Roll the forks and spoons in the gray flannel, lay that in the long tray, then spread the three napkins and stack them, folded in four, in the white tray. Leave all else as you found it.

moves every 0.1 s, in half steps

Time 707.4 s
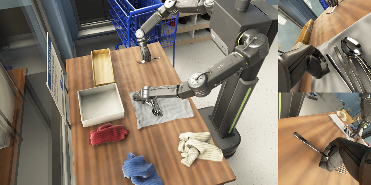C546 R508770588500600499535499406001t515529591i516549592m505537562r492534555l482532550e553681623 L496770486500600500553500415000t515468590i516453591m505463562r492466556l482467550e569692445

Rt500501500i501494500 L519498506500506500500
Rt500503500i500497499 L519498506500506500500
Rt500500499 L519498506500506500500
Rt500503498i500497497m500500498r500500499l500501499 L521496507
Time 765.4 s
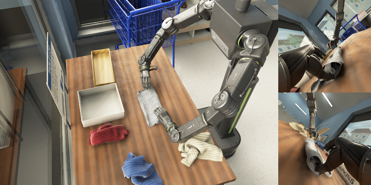C546 R507761508504570429503429430060t513503605i518575605m503576605r489575602l476577591e548703593 L525762453469571563532571437059t512497605i518425605m503425605r490424602l477422591e592692415

R502498501t500508500i500492500m500492500r500492500l500492501 L502496501t500494500i500509500m500508500r500508500l500508501
R503496499t500511500i500488500m500488500r500489500l500488501 L502492501t500490500i500512500m500512500r500512500l500511501
R504496499t500511500i500488500m500488500r500488500l500489500 L502490501t500490500i500512500m500512500r500512500l500512500
R504494499t500510500i500488500m500488500r500488500l500490499 L503490503t500491500i500512500m500512500r500512500l500511500
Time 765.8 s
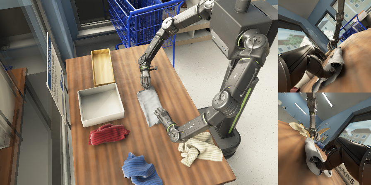C546 R507761508503570429503429430036t513514605i518563605m503563605r489563603l477564592e548702593 L525761453469571563532571437036t512487605i518438605m503438605r490437602l477436592e592691415

R504494499t500510500i500495500m500495500r500494500l500497500 L501490503t500490500i500505500m500505500r500505500l500505500
R505494497t500503500i500495500m500495500r500495500l500495500 L501490503t500491500i500505500m500505500r500505500l500504500
Rt500504500m500497500 Lt501493498i500505499m500503499r500508500l500507500
Rt500503499i500496499r500494500l500493500 Lt500498500i500502500m500502500r500503500l500502500
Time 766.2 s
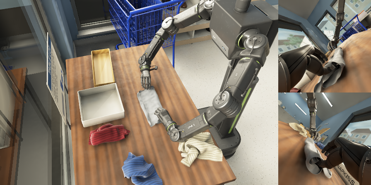C546 R508760507504570429503429430023t513521605i518556606m503557605r489557603l476558592e548702594 L525760453469571563532571437020t513477604i518446605m503444605r490446603l477444592e592690414

Rt501512497i500493498m500496499r500494500l500494500 Lt500493498i500503499m500502499r500504500l500504500
Rt500503500i500498500m500499500r500498500l500498500 Lt501485496i499506498m500504499r500503500l500503500
Rt500507498i500497499m500498499r500497499l501497500 Lt500501500i500499500m500500501r500498500l500499500
Rt499496501i500504501m500501500r500504500l501504500 Lm500499501
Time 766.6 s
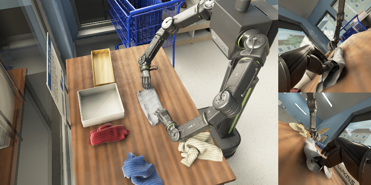C546 R508760507504570429503429430012t513528603i518552604m503554605r489552602l477553592e548702594 L525759453469571563532571437012t513471603i518448604m503446605r490446603l477445592e592690414

hold
Rr500504500
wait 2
Rt500502500i500498500m500498500r500497500l500498500 Lt500498500i500501500m500503499r500503500l500503500
Rt500504500i500495500m500496500r500495500l500495500 Lt500495500i500503500m500505499r500506500l500506500
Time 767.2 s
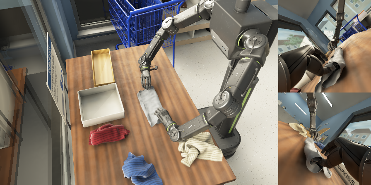C546 R508760507504570429503429430017t512525604i518555605m503554605r489555602l477557592e548702594 L525759453469571563532571437018t513477604i518445605m503446605r490445603l477444592e592690414

Rt500504500m500496500r500495500l500495500 Li500504500m500505500l500506500
Rt500504500i500495500m500496500r500495500l500494500 Lt500496500m500504500r500506500l500506500
Rt500504500i500495500m500496500r500495500l500494500 Lt500496500i500504500m500504500r500506500l500506500
Rt500504500i500495500m500495500r500495500l500494500 Lt500496500i500504500m500505500r500506500l500506500
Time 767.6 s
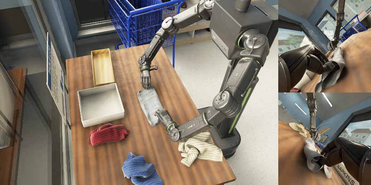C546 R508760507504570429503429430007t512529604i518548606m503549605r489548602l477549592e548702594 L525759453469571563532571437008t513471604i518450605m503452605r490453603l476452592e592690414

Rt500504500i500495500m500495500r500495500l500494500 Lt500496500i500504500m500504500r500506499l501507499
Rt500504500i500494500m500495500r500495500l500494500 Lt500496500i500504500m500505500r500506499l501507499
Rt500504500i500494499m500495500r500494500l500494500 Lt500496500i500504500m500505500r500506500
Rt500504500i500493498m500495500r500494500l500495499 Lt500495500i500504500m500505500
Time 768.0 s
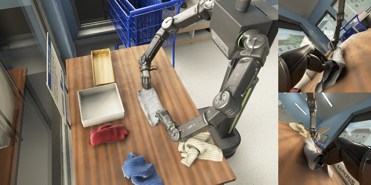C546 R508760507504570429503429430000t512532605i518543606m503544606r489542603l477542592e548702594 L525759453469571563532571437001t513468605i518454605m503456606r489460602l477460591e592690414

Rt500506500m500494500 Lt500494500i500505500m500506500
Rt500506499i500498499m501498499 Lt500493499i500505499
Rt502517494i499491497m501495497 Lt500496499i500507498
Rt504531485i497484493m501490495 Lt500488496i499505498m501505497
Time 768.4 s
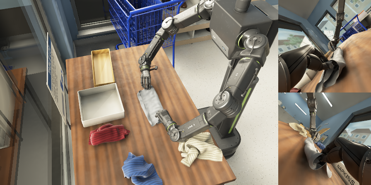C546 R508760507504570429503429430000t512533605i519543606m503543606r489539602l477540591e548702594 L525759453469571563532571437000t513468606i519457606m503460607r490462602l477460591e592690414

Rt506539477i496477489m501487493 Lt502475490i498512495m501508495
Rt506538477m502487493 Lt504464481i497518492m501510494
Rt506538477i495478488 Lt506461476i497521489m502511493
Ri496477488m502487493 Lt506463477
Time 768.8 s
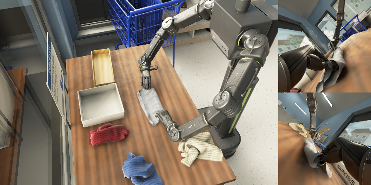C546 R508760507504570429503429430000t512534605i519543606m504543607r489539602l477540591e548702594 L525759453469571563532571437000t512464605i519455606m503462605r490462602l477460591e592690414

L502498501i497522489m501510494
hold
L502496501t505464478
R502496501502502501500 L502494501498498499500
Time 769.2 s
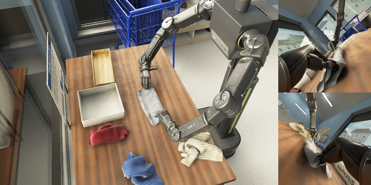C546 R508760507504570429503429430000t511534605i518543606m501542606r489539602l477540591e548702594 L525759453469571563532571437000t513463604i519454607m504464604r490462602l477460591e592690414

R504490501504502499500 L501490503496498499500i497524488
R504486501506504500500 L501488503494496498500
R504482501508504501500 L501484503493496496500
R502480501510506501500 L501482503491496495500
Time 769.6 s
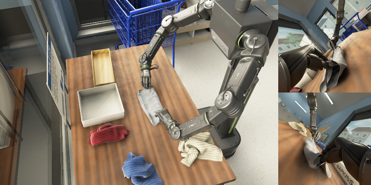C546 R508758507502573432501432427000t511535605i518543606m501542607r489539602l477540591e547701596 L525758453469573560535568435000t514462604i519453607m504464604r490462602l477460591e594688412

R504478501510506501500 L499478502491494495500
R504478501511506499500 L499478504491494495500
R504476501511506499500 L501478503491494495500
R504476501511506499500 L501478503491494495500
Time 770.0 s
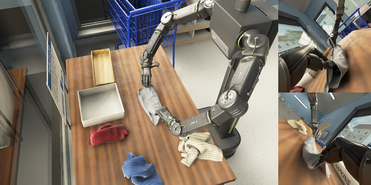C546 R508755507500577436499436423000t511535605i518543606m501542607r489539602l477540591e546697600 L524755453469577556538564433000t514462604i519453607m504466603r490462602l477460591e595683408

R504476501511508499500 L502478501491492495500
R504476501511510499500 L499476502491490495500
R504476499511510499500 L501476503489490494500e507466485
R504474501511512499500 L501474503489490494500
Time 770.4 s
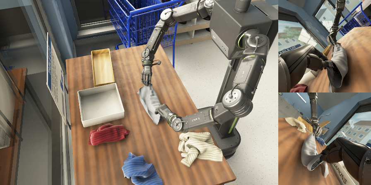C546 R509752507497581442494442419000t511535605i518543606m501542607r489539602l477540591e546693604 L524751453469581549544558432000t514462604i519453607m504466603r490462602l477460591e598678405

R504474499511512499500 L501476503490488492500
R504474501511512499500 L501476503492488493500
R504476501511510499500 L501476503492488493500
R504478501511508499500 L501478503493490496500
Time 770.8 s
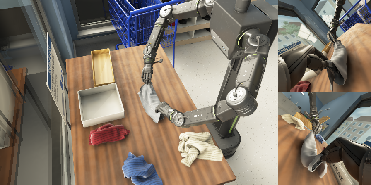C546 R509748507494585447488447416000t511535605i518543606m501542607r489539602l477540591e544688606 L524748453469585542551552432000t514462604i519453607m504466603r490462602l477460591e600673403

R504484501508506501500 L502482501495494496500
R504488501 L500486500497496497500
R502492501502502501500
L501496503498498499500
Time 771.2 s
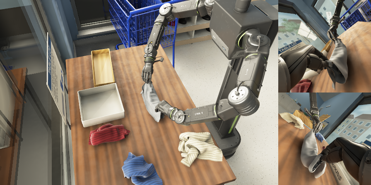C546 R509746507492586450486450415000t511535605i518543606m501542607r489539602l477540591e543685607 L524746453469586540554550432000t514461604i519453607m504466603r490462602l477460591e601671402

hold
hold
L502496501
hold
hold
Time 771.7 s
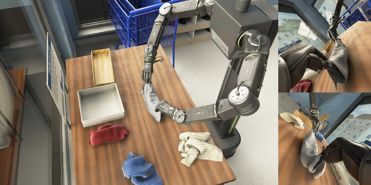C546 R509746507492586450486450415000t511535605i518543606m501542607r489539602l477540591e543685607 L524746453469587539554550432000t514461604i519453607m504466603r490462602l477460591e601671402

hold
hold
hold
hold
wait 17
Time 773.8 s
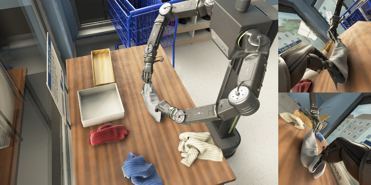C546 R509746507492586450486450415000t511535605i518543606m501542607r489539602l477540591e543685607 L524746453469587539554550432000t514461604i519452607m504467602r490462602l477460591e601671402

hold
hold
hold
hold
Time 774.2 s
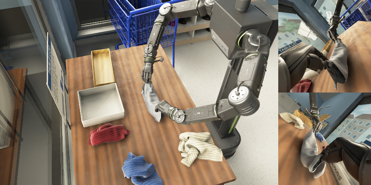C546 R509746507492586450486450415000t511535605i518543606m501542607r489539602l477540591e543685607 L524746453469587539554550432000t514461604i519452607m504467602r490462602l477460591e601671402

hold
hold
hold
hold
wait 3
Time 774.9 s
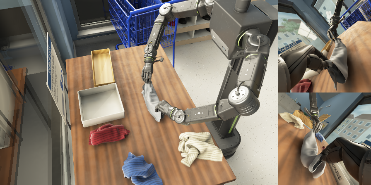C546 R509746507492586450486450415000t511535605i518543606m501542607r489539602l477540591e543685607 L524746453469587539554550432000t514461604i519452607m504467602r490462602l477460591e601671402

hold
hold
hold
hold
hold
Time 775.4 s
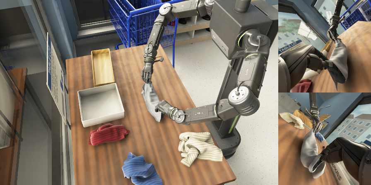C546 R509746507492586450486450415000t511535605i518544606m501542607r489539602l477540591e543685607 L524746453469587539554550432000t514461604i519452607m504468602r490462602l477460591e601671402

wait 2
R503496503502502501500 L502496501
R501492503503504499500 L502494501498498499500
R502488501503506499500 L502490501499496497500
R500482500504508499500 L501484503497492497500
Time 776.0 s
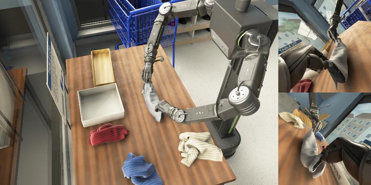C546 R509745507492587451484450415000t511535605i518544606m501542607r489539602l477540591e543684607 L524745453469587538555549433000t514461604i519452607m504468602r490462602l477460591e601670402

R502478501504508499500 L499482502495490496500
R500474500507510498500 L499478502495490496500
R500472500507512498500 L499476502495488496500
R501472498507512498500 L499474502496488494500
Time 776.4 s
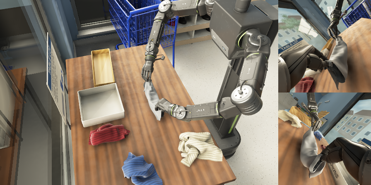C546 R509743507490588454480453414000t511535605i518544606m501542607r489539602l477540591e542679608 L523743453469588535559547434000t514461604i519452607m504468602r490462602l477460591e603668400

R500474500507512498500 L499476502496488494500
R500474500507512498500 L499476502496488494500
R500476500507510498500 L499478502495490496500
R500478500506510500500 L499480502495490496500
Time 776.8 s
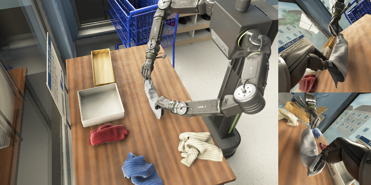C546 R508738507488590459473457414000t511535605i518544606m501542607r489539602l477540591e540674608 L523739453470591530566542438000t514461604i519452607m504468602r490462602l477460591e604665400

R500480500504506499500 L499484502
R500486500504504499500 L499488502
R502490501 L502494501498498499500
L502496501500498500500
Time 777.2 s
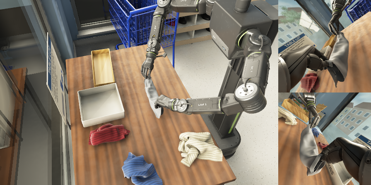C546 R508736507487591462470459414000t511535605i518544606m501542607r489539602l477540591e539670607 L522737453470591527568541439000t514461604i519452607m504468602r490462602l477460591e604663399

R502496501500502500500
hold
hold
hold
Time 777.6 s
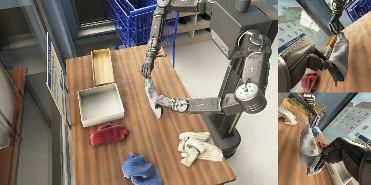C546 R508736507487591462469460414000t511535605i518544606m501542607r489539602l477540591e539670607 L522737453470591527568541440000t514461604i519452607m504468602r490462602l477460591e605663399

hold
R501496503 L501496503
R501494504 L501494503500498500500
R499488504500502500500 L498488506
R498484506500504500500 L498484506500496500500
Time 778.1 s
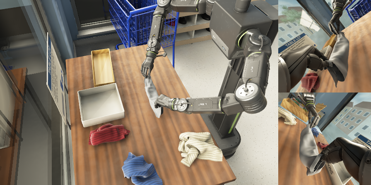C546 R507735507487591462469460414000t511535605i518544606m501542607r489539602l477540591e539670607 L522736453469591527569541440000t514461604i519452607m504468602r490462602l477460591e605663399

R498480508500506500500 L496478507500494500500
R497478509500506500500 L496476507500492500500
R497476509499508502500 L495474509500492500500
R495476509499508502500 L494474511500494500500
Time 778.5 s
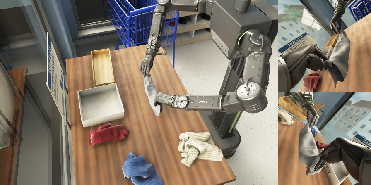C546 R506732508485591462465459415000t511535605i518544606m501542607r489539602l477540591e539667608 L521733454469591526572541443000t514461604i519452607m504468602r490462602l477460591e605662399

R495474509500508500500 L494474511500494500500
R495476509500506500500 L494474511500494500500
R495478509500506500500 L495476509500494500500
R498480508500506500500 L496478507500494500500
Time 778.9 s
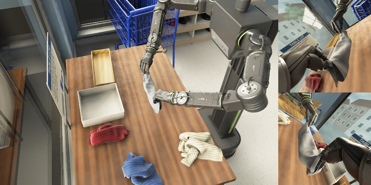C546 R505728509484591463462459417000t511535605i518544606m501542607r489539602l477540591e540665610 L519729456468591525573540446000t514461604i519452607m504468602r490462602l477460591e605661399

R498484506 L498482506
R498486506 L499488504499496502500
L499492502
hold
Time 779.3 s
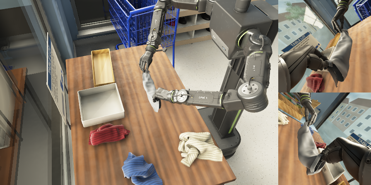C546 R505726510483591463461459417000t511535605i518544606m501542607r489539602l477540591e540663610 L519727456467591524574541447000t514461604i519452607m504468602r490462602l477460591e606661399

hold
hold
hold
B502495500
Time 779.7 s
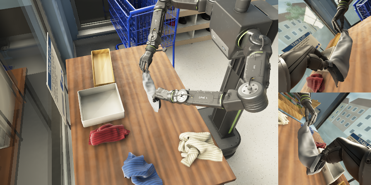C546 R505726510483591463461460417000t511535605i518544606m501542607r489539602l477540591e540663610 L519727456467591524574541447000t514461604i519452607m504468602r490462602l477460591e606661399

B507486500
L501498504 B513474500
B518463500
B523453500
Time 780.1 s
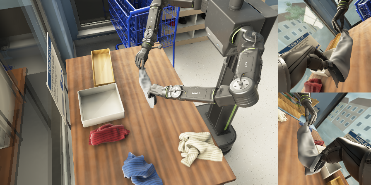C546 R496726520483592463461460417000t511535605i518544606m501542607r489539602l477540591e533663618 L511727466467591524574541447000t514461604i519452607m504468602r490462602l477460591e598661407

B526446500
R503498503 B528441500
B529440500
B529442501
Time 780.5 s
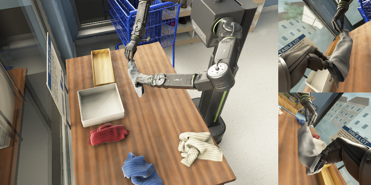C546 R479726541483591463461459417000t511535605i518544606m501542607r489539602l477540591e516663638 L493727487467591524574541447000t514461604i519452607m504468602r490462602l477460591e582661426

B527446501
B523452500
B519460500
B514471500
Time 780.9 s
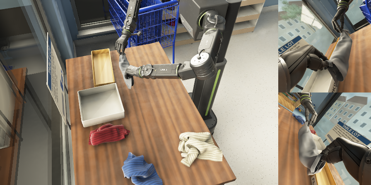C546 R465726557484591463461459417000t511535605i518544606m501542607r489539602l477540591e502663655 L479727503467591523574540447000t514461604i519452607m504468602r490462602l477460591e568661443

B508484500
hold
hold
hold
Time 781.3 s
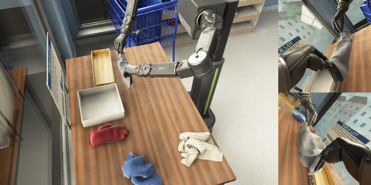C546 R464726558483591463461460417000t511535605i518544606m501542607r489539602l477540591e499663658 L478727504467591524574541447000t514461604i519452607m504468602r490462602l477460591e565661447

R501498503500502500500
R498500506
hold
hold
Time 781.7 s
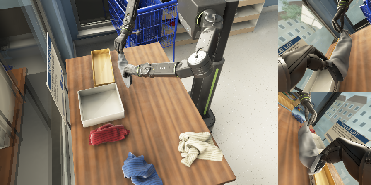C546 R464726558483591463460460418000t511535605i518544606m501542607r489539602l477540591e499663658 L478727504467591524574541447000t514461604i519452607m504468602r490462602l477460591e565661447

hold
hold
hold
hold
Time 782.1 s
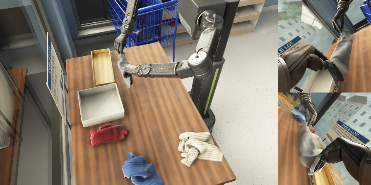C546 R464726558483591463460460418000t511535605i518544606m501542607r489539602l477540591e499663658 L478727504467591524574541447000t514461604i519452607m504468602r490462602l477460591e565661447

hold
hold
hold
hold
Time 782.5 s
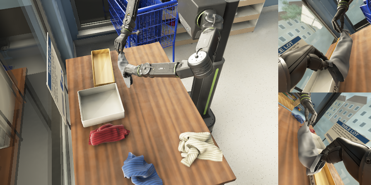C546 R464726558483591463460460418000t511535605i518544606m501542607r489539602l477540591e499663658 L478727504467591524574541447000t514461604i519452607m504468602r490462602l477460591e565661447

R501498504 L501498504
R499498508 L497498508
R495498515 L495498515
R491498522 L491498520
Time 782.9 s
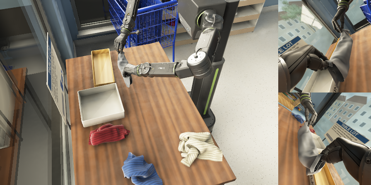C546 R463726559483591463460460418000t511535605i518544606m501542607r489539602l477540591e499663659 L477727505467591524574541447000t514461604i519452607m504468602r490462602l477460591e564661447

R486498529 L486498529
R484498537500502500500 L482496534500498500500
R480496542 L478496541
R478496547 L474496546
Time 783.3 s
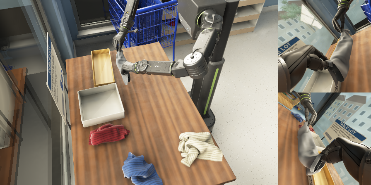C546 R460726565483591463460459418000t511535605i518544606m501542607r489539602l477540591e501662662 L474727511467591523575541448000t514461604i519452607m504468602r490462602l477460591e561663449

R475496549500502500500 L474498548500498500500
R477498551 L474498548
R475498551 L473496550
R477498549501502503500 L473496550499498502500
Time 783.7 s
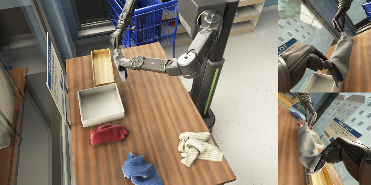C546 R456726574483591463459459418000t511535605i518544606m501542607r489539602l477540591e503660666 L469727519467592523575540448000t514461604i519452607m504468602r490462602l477460591e554666452

R475498549 L474496548
R475496549 L474496548
R475498549500502500500 L474496548502498501500
R474498548 L474498546
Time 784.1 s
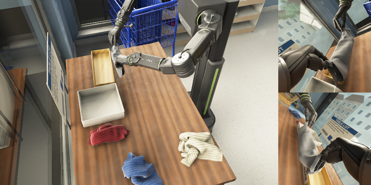C546 R451726582482591464459459419000t511535605i518544606m501542607r489539602l477540591e506659669 L464727527466591523576541449000t514461604i519452607m504468602r490462602l477460591e548669457

R474498542500502500500 L471498543
R472498539 L471498537500498500500
R470498532500504500500 L467496531499496502500
R468498527 L465496524
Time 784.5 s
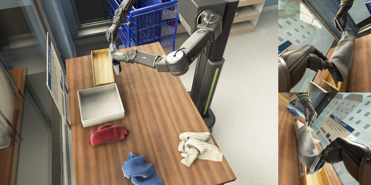C546 R446726588481591464458459419000t511535605i518544606m501542607r489539602l477540591e507658670 L458727534466591523576541450000t514461604i519452607m504468602r490462602l477460591e542671462

R466496520 L464496520
R463496515502502501500 L461498515500498500500
R462496513 L460498512
R463498511502502501500 L461496510500496500500
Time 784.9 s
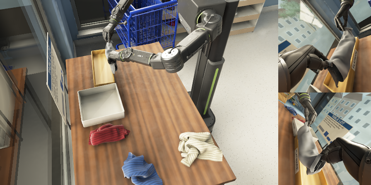C546 R440726591481591464457459419000t511535605i518544606m501542607r489539602l477540591e505657668 L452727536466591522577540450000t514461604i519452607m504468602r490462602l477460591e537671467

R462498513 L461496510
R463498511499504502500 L461496510
R465498511 L463498509
R467498510 L465498510499498502500
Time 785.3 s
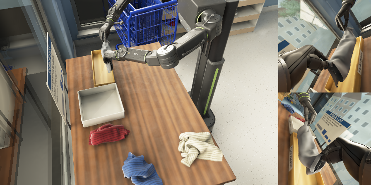C546 R433726593480591464456459420000t511535605i518544606m501542607r489539602l477540591e503658665 L444727538466591522577540451000t514461604i519452607m504468602r490462602l477460591e532669472

R474496508500502500500 L472498508
R479496506 L477496507
R486496504 L484496503
R491498501 L491496501500498500500
